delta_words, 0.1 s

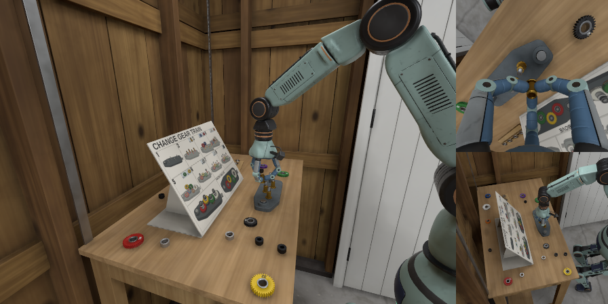R 115 317 697, -1 100 -1, -100 -1 3, 11, tips 0 -14 132, 12 6 132, -11 6 132. Base. Camera 404, -1 29 96, 100 2 0

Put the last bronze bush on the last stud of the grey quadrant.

R right 17 up 5 away 41 tipaway 0 close 11t500504497i492497495m507497495
